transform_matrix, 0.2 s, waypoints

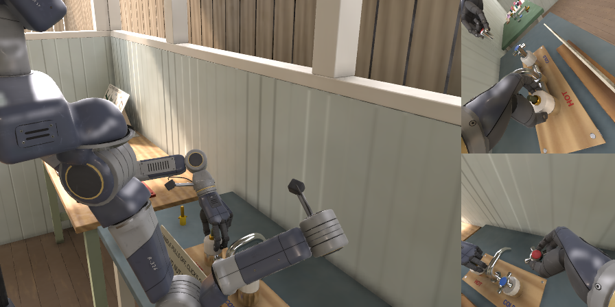R 481 -347 220, 8 71 -70, 99 -11 0, 12, tips 15 28 124, 15 65 125, 6 45 62, -10 43 55, -22 42 51. L 471 -49 82, 0 1 -100, 16 99 1, 45, tips 14 -17 124, 24 -77 125, 6 -77 125, -10 -42 56, -22 -41 51. Base. Camera -197 -841 740, 64 69 -35, 73 -68 0
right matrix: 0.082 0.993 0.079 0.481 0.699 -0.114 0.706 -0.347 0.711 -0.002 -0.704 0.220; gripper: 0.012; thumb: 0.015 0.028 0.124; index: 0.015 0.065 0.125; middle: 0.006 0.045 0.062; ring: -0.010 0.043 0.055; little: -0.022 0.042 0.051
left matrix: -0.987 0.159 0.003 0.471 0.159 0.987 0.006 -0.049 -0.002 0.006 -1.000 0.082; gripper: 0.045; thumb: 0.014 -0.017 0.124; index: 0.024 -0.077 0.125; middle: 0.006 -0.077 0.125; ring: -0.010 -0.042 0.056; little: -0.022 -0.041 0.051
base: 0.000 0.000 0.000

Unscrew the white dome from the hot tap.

right matrix: 0.082 0.993 0.080 0.481 0.699 -0.114 0.706 -0.347 0.710 -0.002 -0.704 0.220; gripper: 0.000; thumb: 0.019 0.066 0.107; index: 0.023 0.027 0.105; ring: -0.010 0.042 0.055; little: -0.021 0.042 0.051
left matrix: -0.957 -0.290 -0.001 0.470 -0.290 0.957 0.007 -0.049 -0.001 0.007 -1.000 0.081; gripper: 0.030; thumb: 0.019 -0.046 0.117; index: 0.023 -0.061 0.122; middle: 0.006 -0.063 0.121; ring: -0.010 -0.043 0.056; little: -0.021 -0.041 0.051
